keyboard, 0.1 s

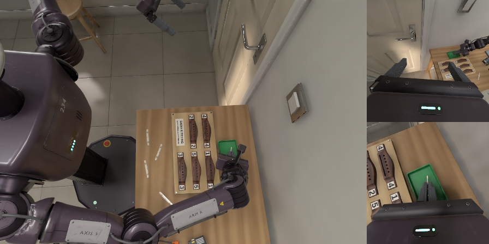R 194 946 212, 15 81 57, 97 0 -26, 2. L -21 593 575, 75 62 -23, -25 -6 -97, 110. Camera 971, 0 94 35, 100 0 0

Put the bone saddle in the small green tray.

R> x2
